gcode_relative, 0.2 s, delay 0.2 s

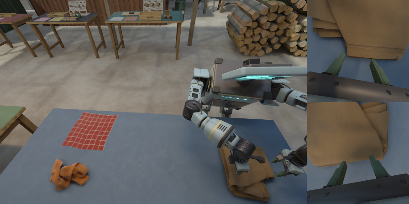R 601 -22 922, -3 19 -98, 98 17 1, 60. L 552 204 897, -1 -12 -99, -100 4 0, 65. Base. Camera 966 -372 1736, -67 -18 -72, -23 97 -4

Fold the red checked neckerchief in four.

T1 G91 G1 X-16.8 Y-20.3 Z8.1 A-0.9 B-0.4 C0.0 S59.7
T2 G91 G1 X10.3 Y2.7 Z4.6 A-0.1 B0.0 C-4.3 S74.1
